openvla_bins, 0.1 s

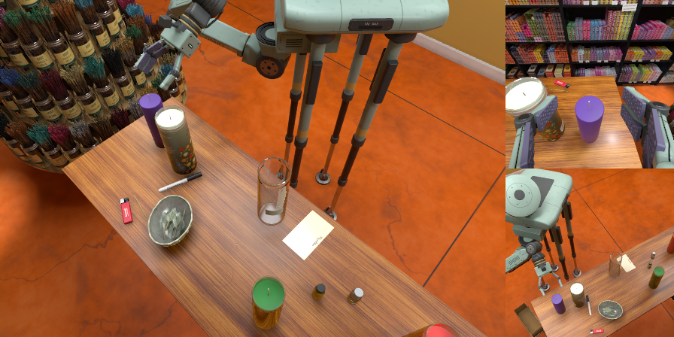R -264 -247 892, -62 78 10, -69 -59 42, 90. Camera 840, -1 -57 -82

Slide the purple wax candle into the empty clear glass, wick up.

124 136 132 128 128 128 107
